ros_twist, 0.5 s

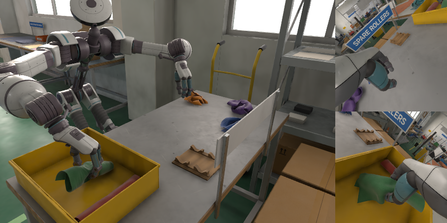R 884 -602 928, -1 0 -100, 94 33 -1, 34, tips 19 23 154, 30 78 155, 5 77 156. L 807 58 1003, 0 0 -100, -91 42 0, 30, tips 21 -33 153, 29 -83 155, 6 -83 155. Base. Camera 1516 -961 1465, -56 71 -42, 78 62 1

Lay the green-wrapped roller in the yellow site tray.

right_twist: {linear: {x: -0.017, y: -0.012, z: -0.045}, angular: {x: 0.00, y: 0.00, z: -0.15}}
right_gripper: {position: 0.019}
right_thumb: {thumb_x: 0.000, thumb_y: 0.000, thumb_z: 0.000}
right_index: {index_x: 0.000, index_y: 0.000, index_z: 0.000}
right_middle: {middle_x: 0.000, middle_y: 0.000, middle_z: 0.000}
left_twist: {linear: {x: 0.000, y: 0.000, z: 0.000}, angular: {x: 0.00, y: 0.00, z: 0.00}}
left_gripper: {position: 0.030}
left_thumb: {thumb_x: 0.000, thumb_y: 0.000, thumb_z: 0.000}
left_index: {index_x: 0.000, index_y: 0.000, index_z: 0.000}
left_middle: {middle_x: 0.000, middle_y: 0.000, middle_z: 0.000}
cmd_vel: {linear: {x: 0.000, y: 0.000}, angular: {z: 0.000}}
